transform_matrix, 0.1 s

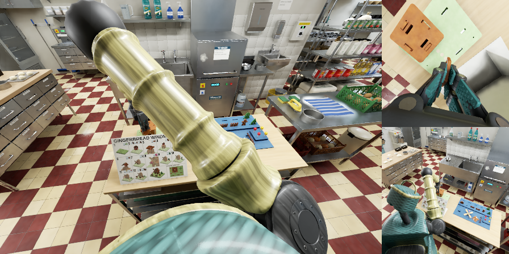R 829 -243 1048, 0 0 -100, -100 0 0, 6. Base. Head -40 43. Camera 114 -53 1684, 56 -47 -68, -64 -77 0
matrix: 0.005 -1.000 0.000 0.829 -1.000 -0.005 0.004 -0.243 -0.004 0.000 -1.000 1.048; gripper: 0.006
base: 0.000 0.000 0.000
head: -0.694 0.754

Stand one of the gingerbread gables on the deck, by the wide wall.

matrix: -0.151 -0.988 0.006 0.866 -0.988 0.151 -0.002 -0.277 0.001 -0.007 -1.000 1.051; gripper: 0.000
